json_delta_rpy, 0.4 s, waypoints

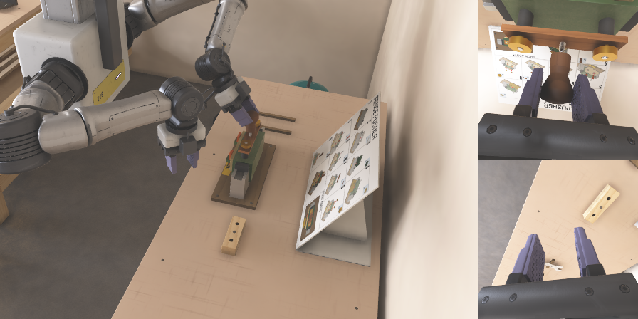R 420 -320 247, 0 0 -100, 76 65 0, 40. L 514 -25 204, 65 -11 -75, 17 99 1, 38. Base. Camera 716 -1164 989, -15 76 -63, 97 24 6

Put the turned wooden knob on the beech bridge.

{"right": {"position": {"x": -0.4, "y": -0.4, "z": 0.6}, "rotation": {"roll": 0.0, "pitch": 0.0, "yaw": 0.1}}, "left": {"position": {"x": 0.0, "y": 0.0, "z": -10.0}, "rotation": {"roll": 0.1, "pitch": 0.5, "yaw": 0.1}, "grip": 0.00}, "base": {"forward": 0.1, "left": 0.1, "turn_left": 0.0}}
